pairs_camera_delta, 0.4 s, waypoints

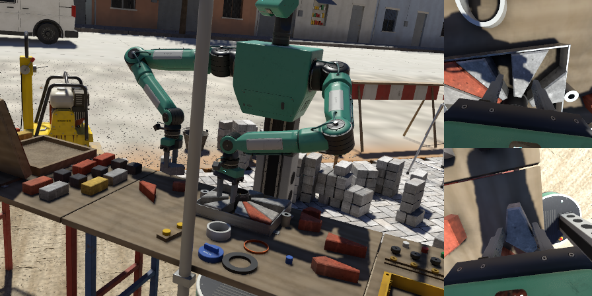R -225 66 1962, -9 95 30, 43 -23 87, 53. L 15 180 1674, -10 95 29, -73 -27 63, 55. Base. Camera 748, 9 -95 -30

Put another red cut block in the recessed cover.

R: position x=+46 y=-32 z=-35 rotation rx=+1.2 ry=-14.0 rz=-4.5 grip=-11 | L: position x=+87 y=+5 z=-41 rotation rx=+1.7 ry=-18.0 rz=-5.8 | base forward=+0 left=+0 turn_left=+0.0
